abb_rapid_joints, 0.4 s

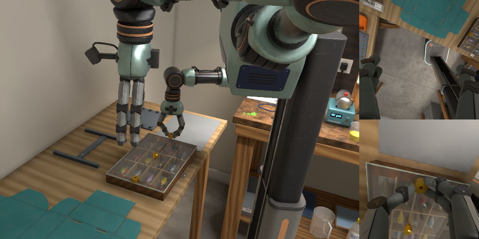R joints -30 24 122 22 -90 -163, 260 -304 69, -1 2 -100, -100 7 1, 13, tips 0 -15 144, 12 16 146, -12 16 146. L joints 11 117 140 -63 78 -46, 314 327 461, 0 0 -100, 0 -100 0, 126, tips 0 75 145, 12 -74 147, -12 -74 147. Torso joints 934. Base. Camera 230 903 763, 0 -89 -46, -100 -3 7
T_ROB_R: MoveAbsJ [-29.6,24.0,122.0,22.2,-90.4,-163.4], vmax, fine, tool0;
T_ROB_R: g_MoveTo 13.3;
T_ROB_R: Set_thumb [0.0,-14.7,144.4];
T_ROB_R: Set_index [11.5,15.7,145.5];
T_ROB_R: Set_middle [-11.5,15.6,146.0];
T_ROB_L: MoveAbsJ [11.3,117.1,139.6,-63.3,77.8,-46.0], vmax, fine, tool0;
T_ROB_L: g_MoveTo 126.1;
T_ROB_L: Set_thumb [0.0,75.1,145.4];
T_ROB_L: Set_index [11.5,-74.1,146.5];
T_ROB_L: Set_middle [-11.5,-74.1,146.5];
Set_torso [934.1];
Set_base [0.0,0.0,0.0];

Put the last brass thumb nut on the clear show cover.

T_ROB_R: MoveAbsJ [-29.6,24.2,121.6,22.7,-89.8,-163.4], vmax, fine, tool0;
T_ROB_R: g_MoveTo 0.3;
T_ROB_R: Set_thumb [0.0,7.6,133.1];
T_ROB_R: Set_index [11.5,-2.2,138.3];
T_ROB_R: Set_middle [-11.5,-3.9,137.7];
T_ROB_L: MoveAbsJ [11.4,116.9,139.6,-63.4,77.9,-46.0], vmax, fine, tool0;
Set_base [0.0,-0.2,0.0];
